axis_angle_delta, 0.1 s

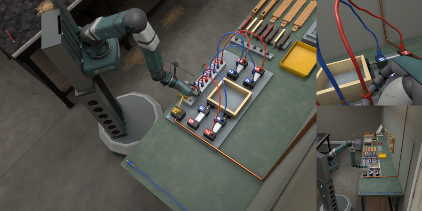R 511 -301 894, 81 6 -58, 12 -99 7, 3, tips 19 32 108, 18 56 110, 6 45 63. Base. Camera 326 -1014 2100, -3 50 -87, 96 -22 -16

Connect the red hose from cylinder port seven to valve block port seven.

position: 0.1 0.0 0.4; rotation: -0.61 -0.79 -0.05 0.2; gripper: 0.0; thumb: 0.0 -0.1 0.0; index: 0.0 0.1 0.0; middle: 0.0 0.0 0.1
